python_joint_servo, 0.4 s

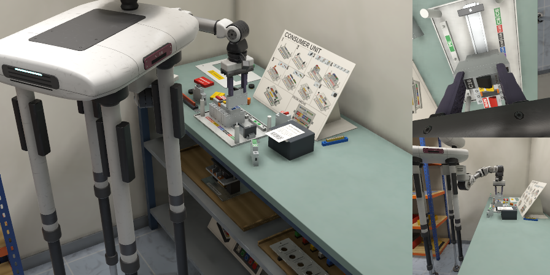R joints -39 109 74 131 65 89 26, 527 -177 157, 0 0 -100, -86 52 0, 44. Torso joints 612. Base. Camera -1208 -1036 1077, 75 43 -50, 48 -87 -3
arm.servo_j([-0.674, 1.902, 1.287, 2.280, 1.137, 1.560, 0.461])
arm.gripper.move(0.044)
torso.move(0.612)
base.move(0.000, 0.000, 0.000)

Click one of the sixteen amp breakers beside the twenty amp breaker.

arm.servo_j([-0.668, 1.893, 1.315, 2.289, 1.163, 1.544, 0.455])
arm.gripper.move(0.035)
